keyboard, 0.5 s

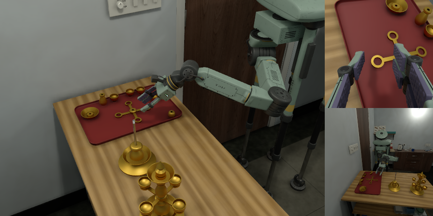R -88 809 1102, -74 67 4, -10 -17 98, 45. Base. Camera 915, -1 60 80, 100 2 0

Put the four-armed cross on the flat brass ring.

> a11 f17 w50 e8 j3
